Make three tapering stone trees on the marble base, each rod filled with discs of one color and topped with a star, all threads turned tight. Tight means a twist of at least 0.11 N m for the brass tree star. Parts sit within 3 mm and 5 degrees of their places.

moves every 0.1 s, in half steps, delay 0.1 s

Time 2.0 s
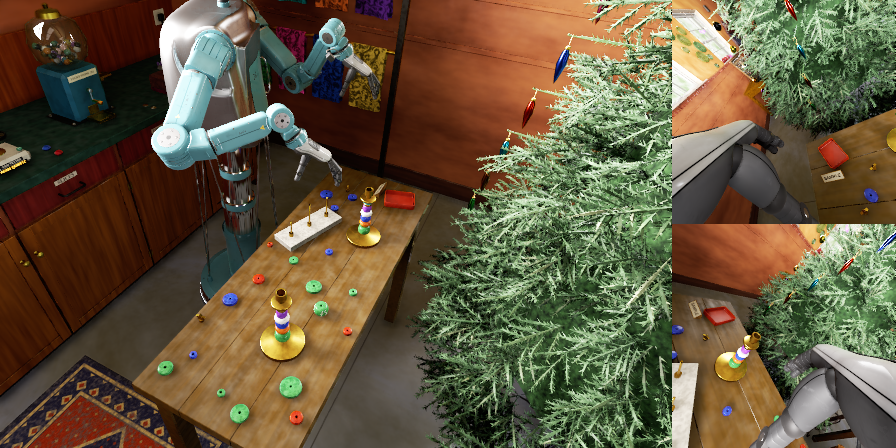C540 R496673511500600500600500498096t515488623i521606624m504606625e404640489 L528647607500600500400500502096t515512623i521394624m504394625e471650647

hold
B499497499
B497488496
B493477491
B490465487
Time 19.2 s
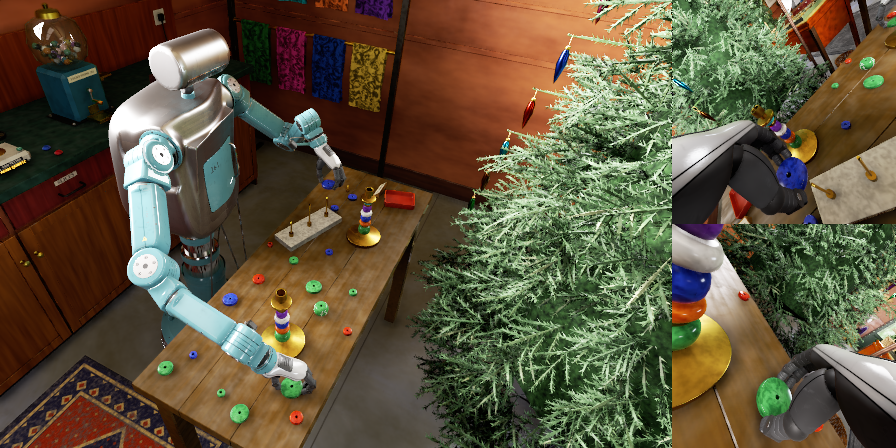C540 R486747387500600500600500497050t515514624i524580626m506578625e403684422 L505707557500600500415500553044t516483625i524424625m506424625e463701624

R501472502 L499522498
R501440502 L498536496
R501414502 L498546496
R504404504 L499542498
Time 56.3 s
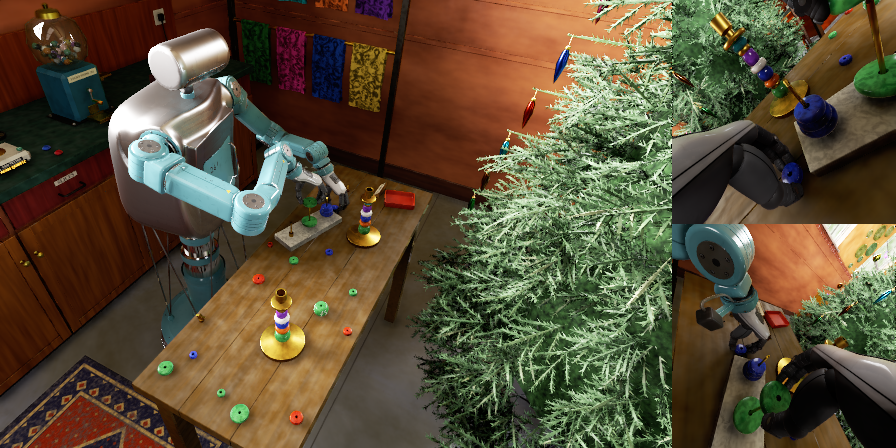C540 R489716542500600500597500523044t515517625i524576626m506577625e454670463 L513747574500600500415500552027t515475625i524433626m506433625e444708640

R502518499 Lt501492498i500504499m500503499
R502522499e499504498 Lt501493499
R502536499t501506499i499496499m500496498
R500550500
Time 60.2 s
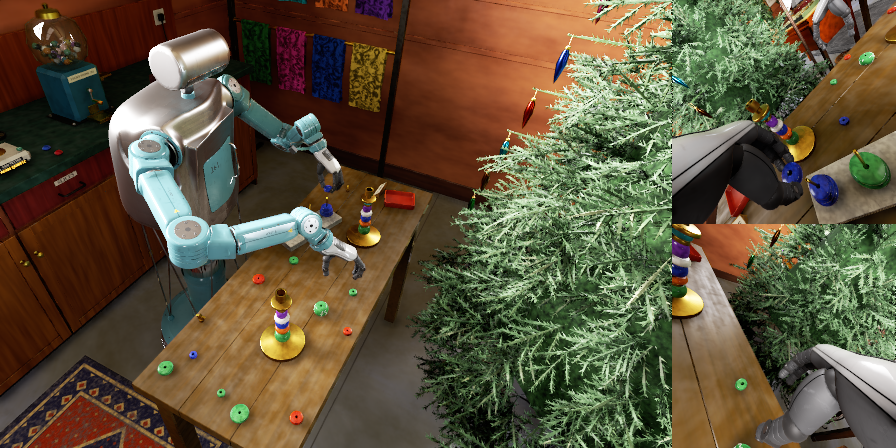C540 R519716447500600500600500497066t515506625i524587625m507588626e426661424 L505712557500600500415500552025t515474624i524433625m506434625e460703626

R521504367500510500500 Lt502494499i499504499
R503506367500512500500
R480506369497512499500
R459508371497512499500
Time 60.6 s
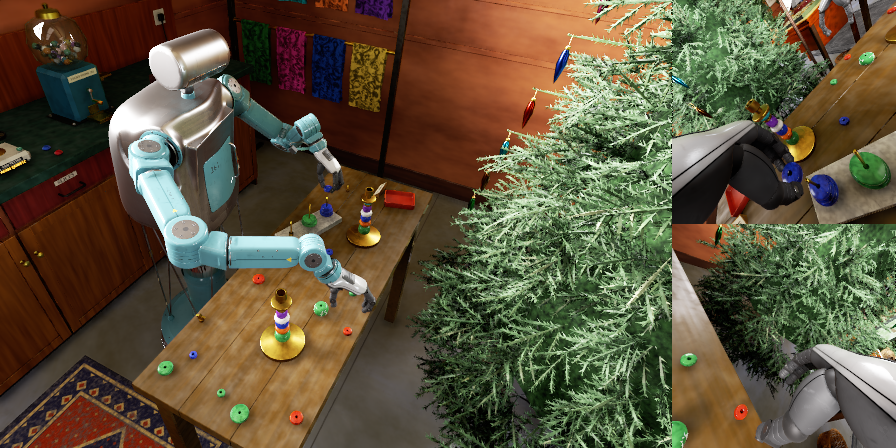C540 R520717419500600500599500489066t515506625i524587625m507588626e424662423 L505712557500600500415500552025t516474624i524433625m506434625e460703626

R436506380499512498500
R420506392500510500500e435490468
R403504407498508501500
R393502419500508500500
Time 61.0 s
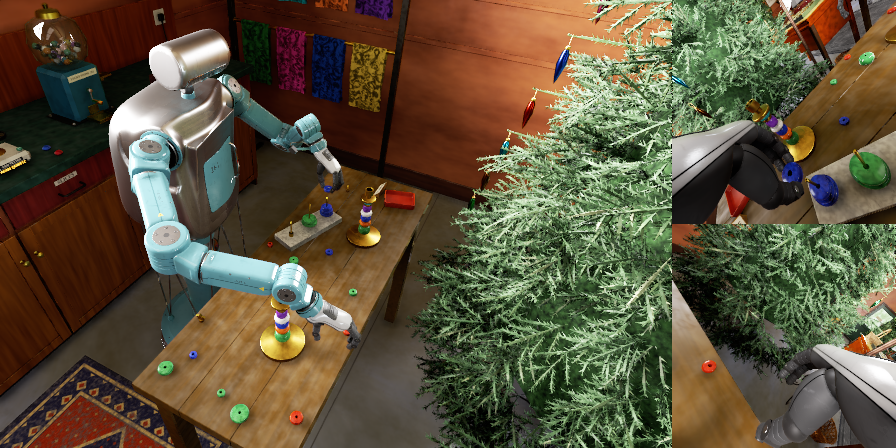C540 R504719396500600500598500482066t515506625i524587625m507588626e411661417 L505712557500600500415500552025t516474624i524433625m506434625e460703626

R384504428500508500500
R382504433500508500500
R381504436501508502500
R381508436501508502500
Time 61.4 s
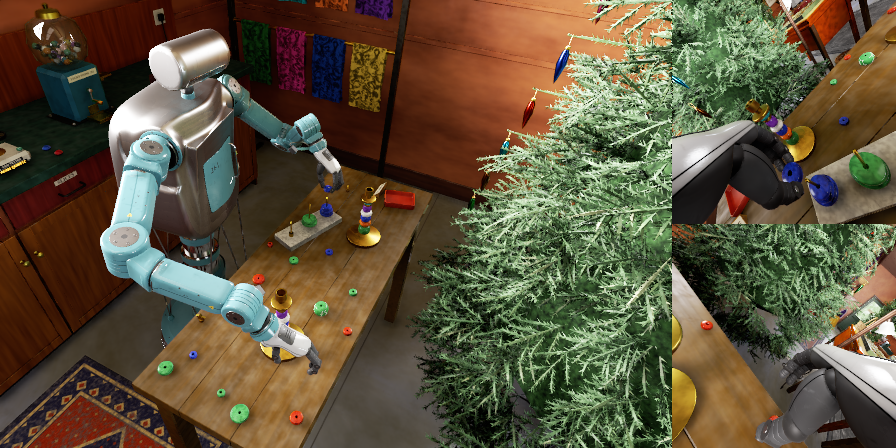C540 R479719381500600500597500476066t515506625i524587625m507588626e390657412 L505712557500600500415500552025t516474624i524433625m506434625e460703626

R388528440500508500500
R400550447500506500500
R433572464 Lt499494499
R466582481
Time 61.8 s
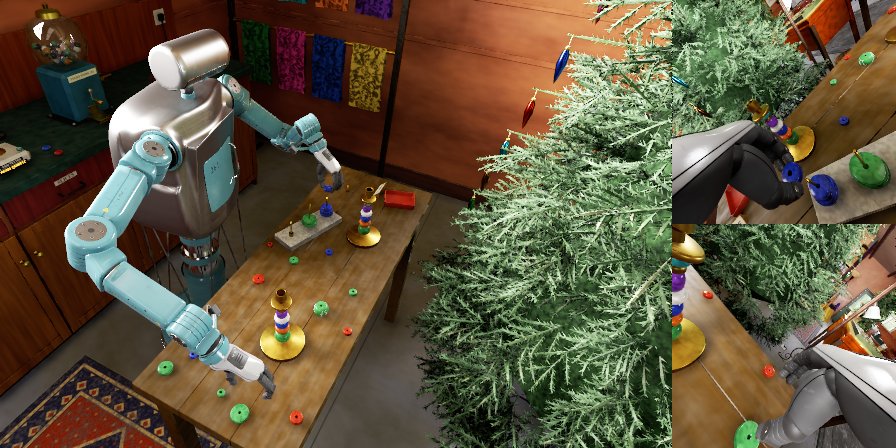C540 R460726371500600500596500472066t515506625i524587625m507588626e379655412 L505712557500600500415500552025t516474624i524433625m506434625e460703626

R488568495
R496542497500502500500
R500518500
R501508502
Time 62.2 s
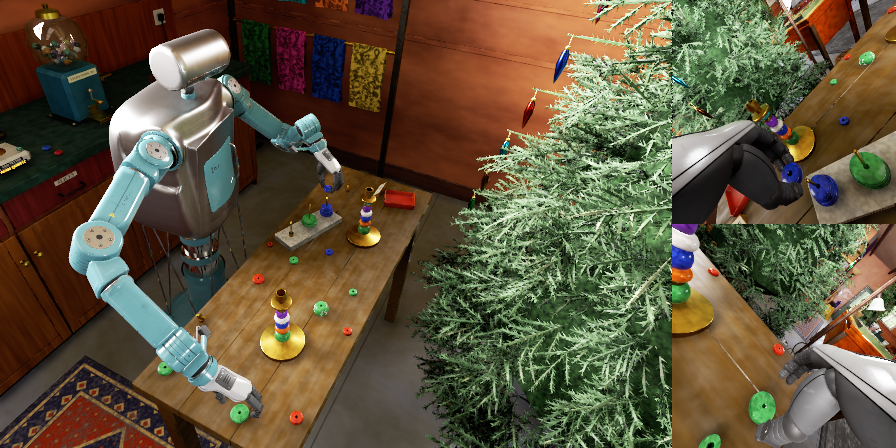C540 R457739369500600500596500471066t515506625i524587625m507588626e382659412 L505712557500600500415500552025t515474624i524433625m506434625e460703626

hold
R500502500
hold
hold
R500508500t500502500i500497500m500497500 L498512496
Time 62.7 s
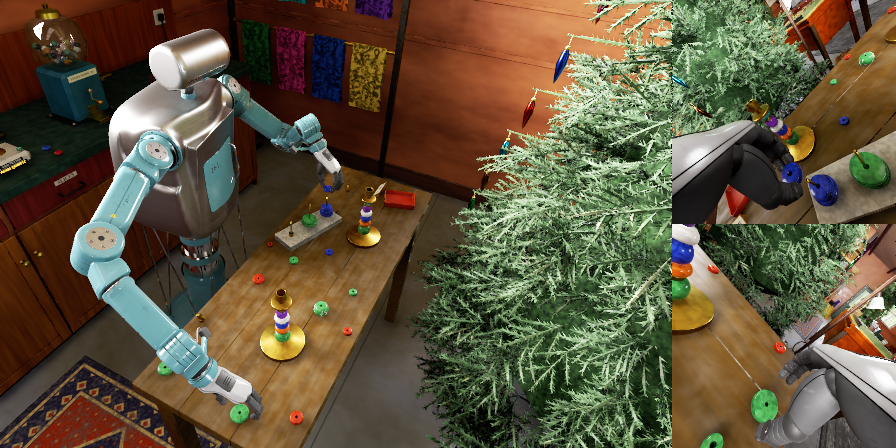C540 R457739369500600500596500471066t515506625i524587625m507588626e382659412 L505712557500600500415500552025t515474624i524433625m506434625e460703626

R500516500t500507500i500491500m500492500 L497524495
R500528500t500511500i500488500m500488500 L497530495
R500534500t500510500i500488500m500488500 L499526498
R501530502t500510500i500495500m500494500 L500520500
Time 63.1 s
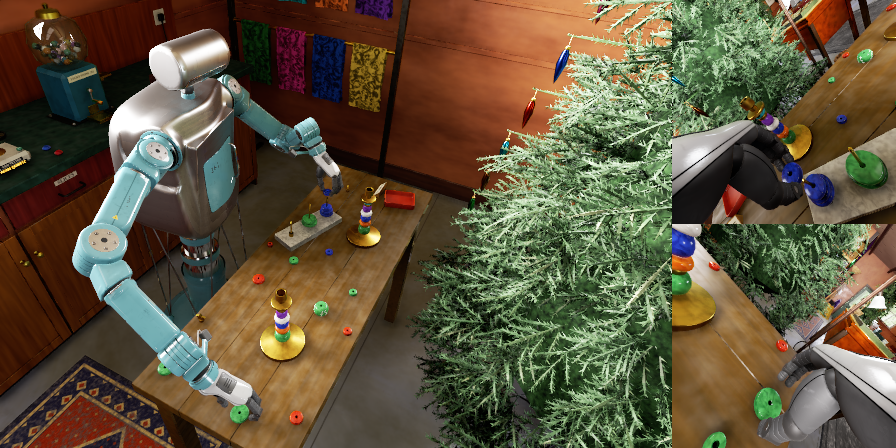C540 R457743370500600500596500471049t515514625i524578625m506579626e384661412 L505717556500600500415500552025t515474624i524433625m506434625e458705626

R500520500t500503500i500495500m500495500 L500514500
R500510500t500499500 L500512500t502494499
Rt500502499i500498500m500498499 L500516500
R498506501t500505499i500498500m500497499 L500518500
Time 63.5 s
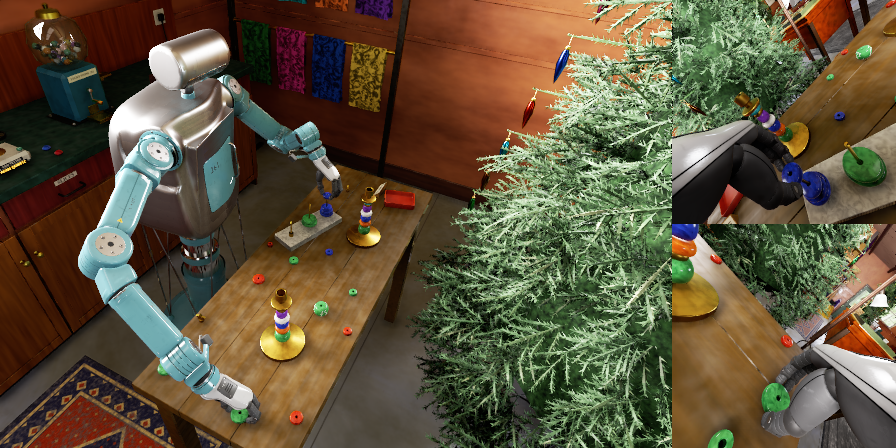C540 R457747370501600500596499471040t516518625i524572625m506573626e385663413 L505720556500600500415500552025t515474625i524433625m506434625e456706627

Rm500498499 L500520500
Rt500507499i500497499m500497499 L500528500
Rm500496499 L500538500
L499534498
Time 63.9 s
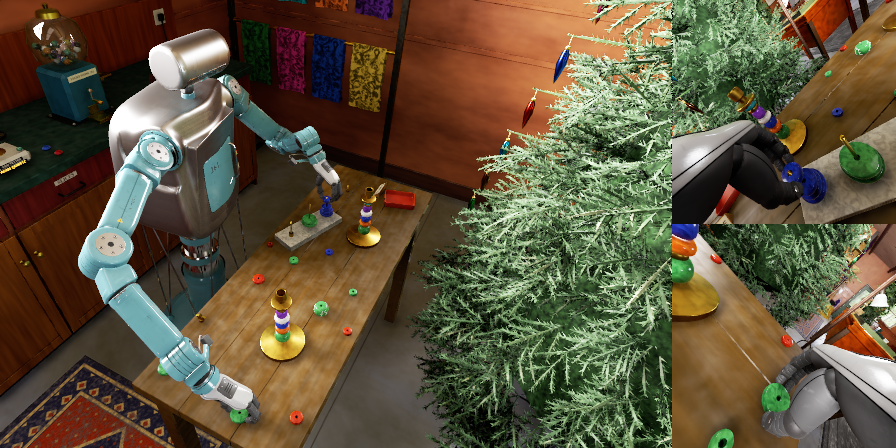C540 R457747370500600500596500471038t516519624i524572625m506572625e385663413 L505725557500600500415500552025t516474625i524433625m506434625e454708628

R500504500 L499522498
L499510498
L502504499
hold
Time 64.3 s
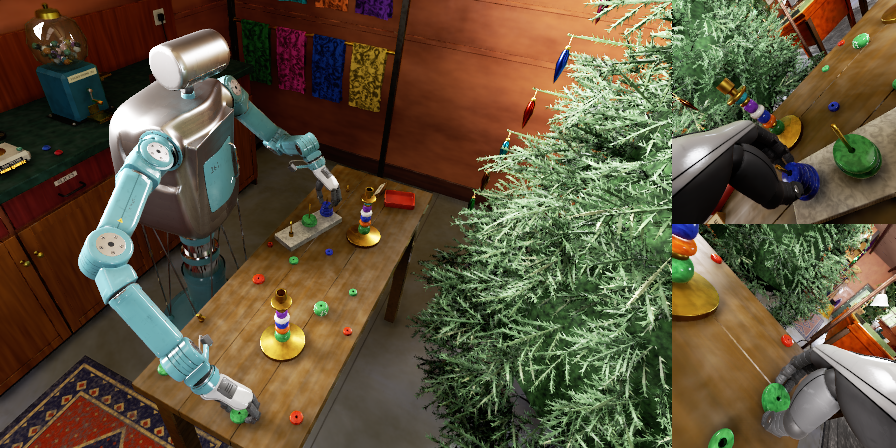C540 R457747369500600500596500471038t516519624i524572625m507572625e385663413 L505729556500600500415500552025t516474625i524433625m506434625e452709629

L500502500
Lt500494499
hold
hold
R501490502 L499500498t500497500i499502500m500501500
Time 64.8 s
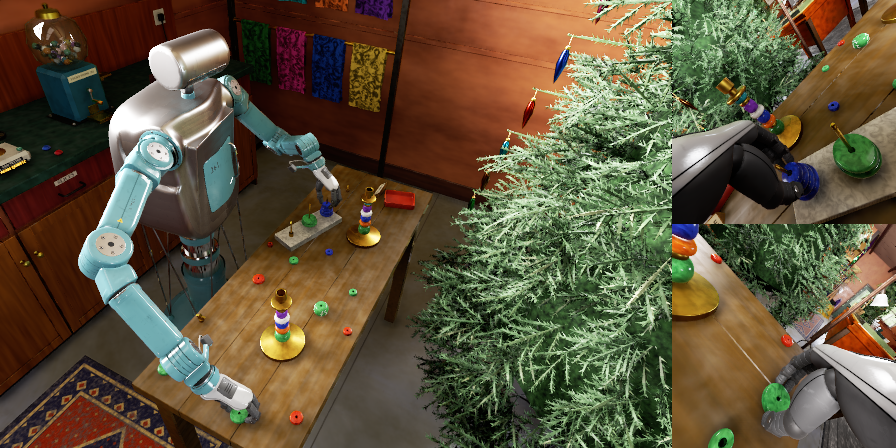C540 R457747369500600500596500471038t516519624i524572625m507572625e385663413 L505729557500600500415500552025t516474625i524433625m506434625e452709629

R501474502 Lt501500500i500499500m500501500
R500446500 L500498500t500501500m500499500
R500420500 Lt501502500i500498500m500498500
R500394500t499504500m500498500 L500498500t500502500i500498500m500497500
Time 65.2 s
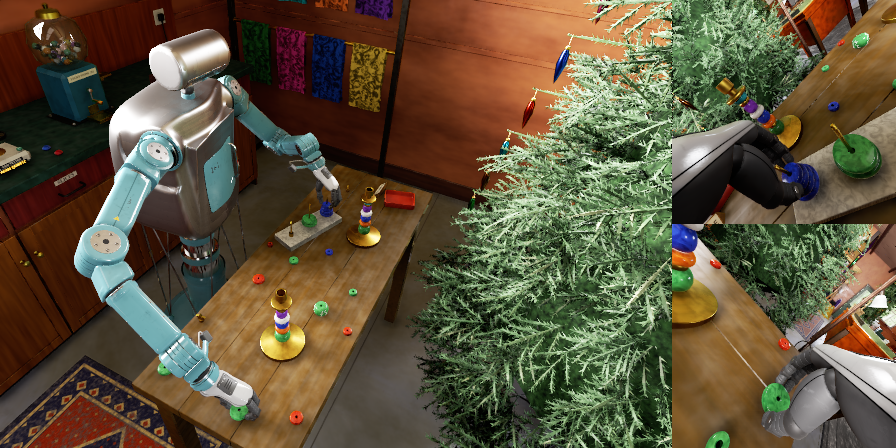C540 R457736370500600500596500471038t516519624i524572625m507572625e381658412 L505729556500600500415500552028t516476625i524432625m506433625e452709629

R499380503500498500500 L500494500t500503500i500497500m500497500
R497374513500494500500t500505500 L500484500t500508500i500492500m500492500
R494382532500490500500t501507499m500497499 L500472500t500512500i500487500m500487500
R488412566501478502500i499497500m500496499e451474509 L503448505t500513500i500486500m500486500
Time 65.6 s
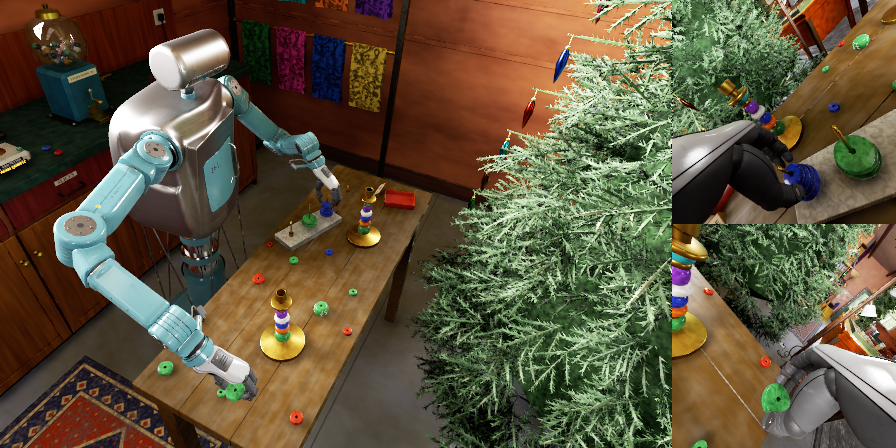C540 R456711373500600499597499475038t515519625i524572625m507572625e372649413 L504726556500600500415500552043t516483625i524424625m506425625e454708628

R483448600501466502500t501508499e448478512 L505434520i500491500m500490500
R480478622502458499500e447480515 L516456559500504500500
R479494629502456499500t500507499e452484515 L527492600500506500500
R482500631503458501500 L532516623500508500500
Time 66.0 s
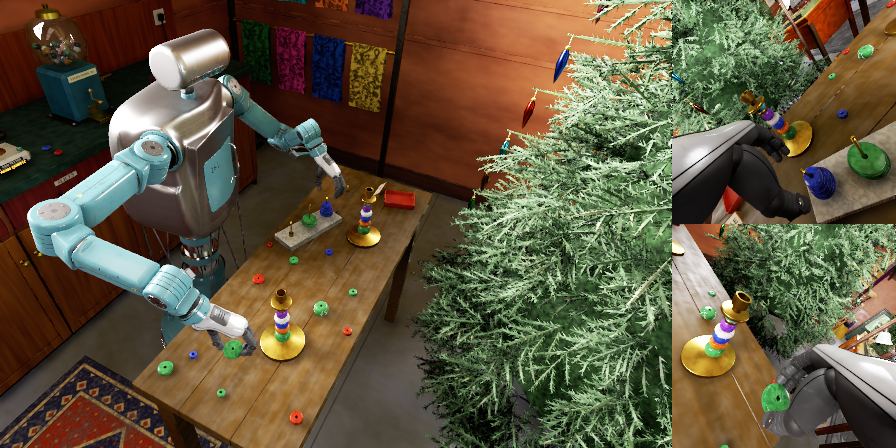C540 R453704392500600499600500498038t515519624i524572625m507572625e361645416 L507717565500600500416500554061t516491625i524415625m507415625e454703637

R490502632503460501500 L533520626500508500500
R498506631503462501500 L533522624500508500500
R507504631502466499500 L533522620500506500500
R514502632502472499500 L529520608500506500500
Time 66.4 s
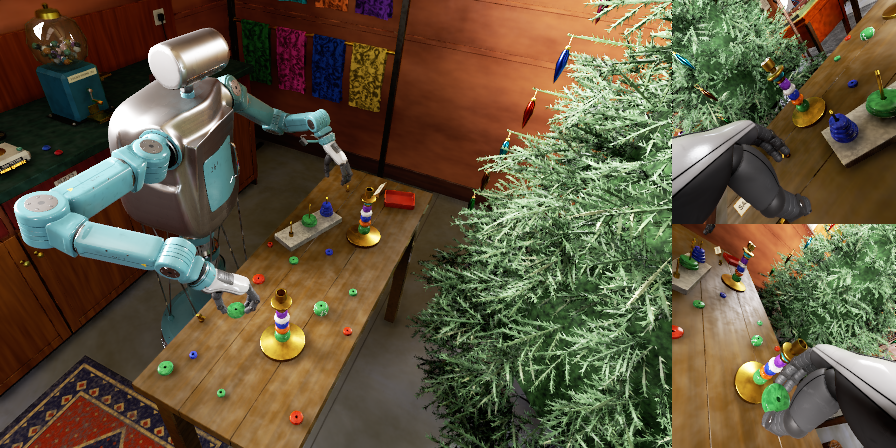C540 R451704423500600499596500529038t515519624i524572625m507572625e358643417 L514722594500600499419500559061t516491625i524415625m507415625e444695655

R522500630501476502500 L525516590
R530500628501480502500 L516512564502504499500
R535500625502482499500 L511508539
R539502624502486499500 L504504518
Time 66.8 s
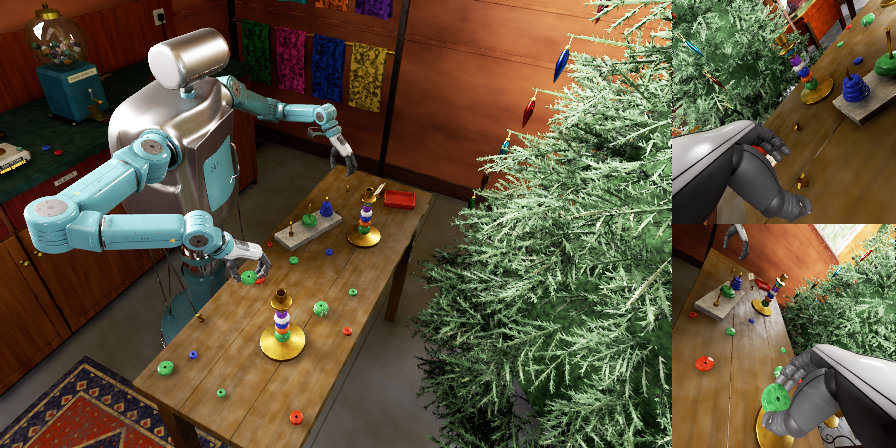C540 R456704447500600499591500542038t515519624i524572625m507572625e369647413 L518724608500600500421500561061t516491625i524415625m507415625e440691661

R541502623503488501500
R545500623502492499500
R547498622500496500500t501506499
R545498623t501505499e644546525 L500500500
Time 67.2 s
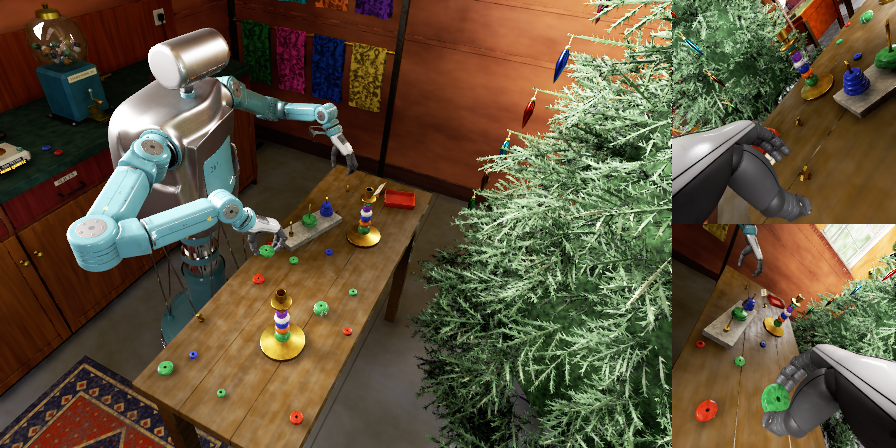C540 R466704476500600499587500549038t515519624i524572625m507572625e394658413 L518725609500600500421500561061t516491625i524415625m507415625e440690662

R545500623t501506499e646540542
R545500623502504499500t500507499e639538556
R543500624502510499500e636536576
R543500624502514499500e630528592
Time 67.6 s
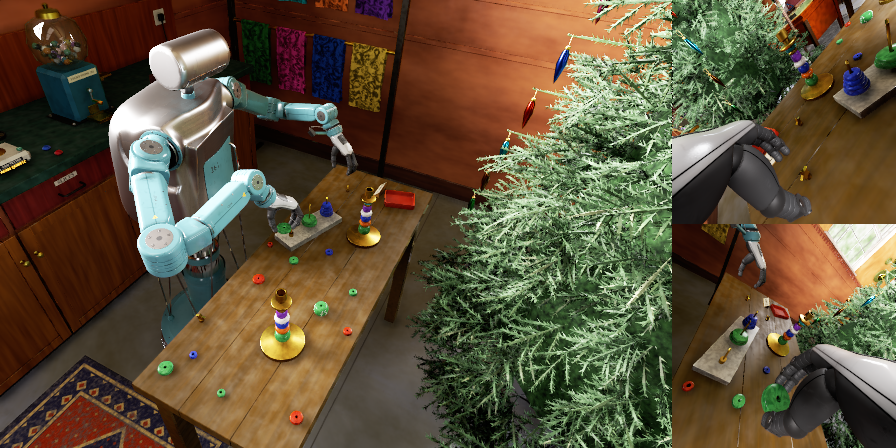C540 R474704499499600500588501547038t516519624i524571625m507572625e424666424 L519725609500600500421500561061t516491625i524415625m507415625e440691662

R545498623502518499500e621520605
R545500623500520500500e609512616
R542498620499522498500
R535500607501520497500
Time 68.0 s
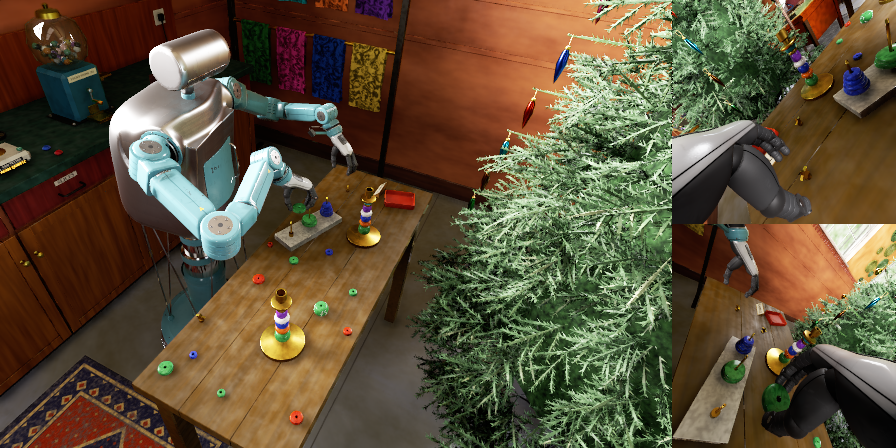C540 R485704527499600499595501532038t516519624i524571625m507572625e448669448 L519725609500600500421500561061t516491625i524415625m507415625e440691662

R530500588501516497500
R520506555502510499500
R509510527500506500500
R502510508t500506499
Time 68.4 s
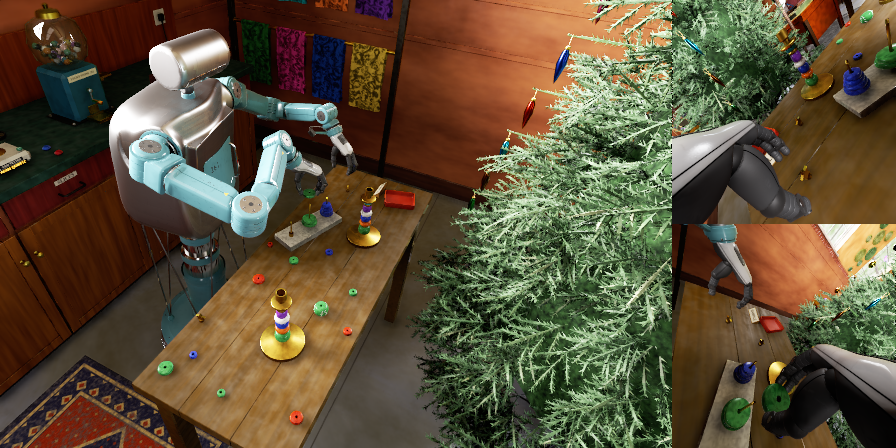C540 R490705540500600500597500523038t516519624i524571625m507572625e454670463 L519725609500600500421500561061t516491625i524415625m507415625e440691662

R502506504t500505500m500497500
hold
hold
Ri500498500
